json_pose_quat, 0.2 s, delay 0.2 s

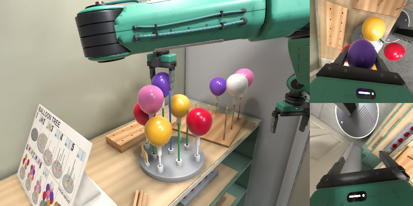R 202 -99 122, 0 0 -100, 50 87 0, 110. L 511 319 328, -2 1 -100, -93 -36 1, 79. Base. Camera -136 722 569, 80 -45 -39, -51 -86 -5
{"right": {"position": [0.202, -0.099, 0.122], "rotation": [0.001, 0.259, 0.966, -0.001], "gripper": 0.110}, "left": {"position": [0.511, 0.319, 0.328], "rotation": [0.000, -0.826, 0.564, 0.013], "gripper": 0.079}, "base": [0.000, 0.000, 0.000]}

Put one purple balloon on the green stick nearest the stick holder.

{"left": {"position": [0.511, 0.319, 0.317], "rotation": [0.002, -0.826, 0.564, 0.015], "gripper": 0.078}}
